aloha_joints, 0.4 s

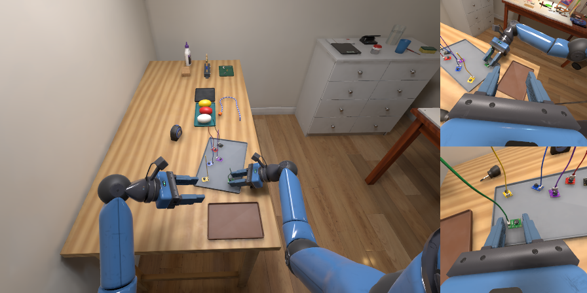R joints 16 21 69 62 -86 93, 613 -165 25, 31 82 -47, 93 -37 -2, 38. L joints -5 8 121 60 -97 132, 470 -8 209, 14 -87 -47, -99 -17 1, 56. Torso joints 630. Camera 110 -15 758, 69 -13 -72, -18 -98 0
[-0.083, 0.146, 2.113, 1.043, -1.701, 2.297, 0.60, 0.281, 0.364, 1.206, 1.077, -1.496, 1.630, 0.40, 0.630]

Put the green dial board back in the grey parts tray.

[-0.083, 0.146, 2.114, 1.043, -1.701, 2.297, 0.60, 0.346, 0.337, 1.341, 1.080, -1.605, 1.695, 0.40, 0.630]
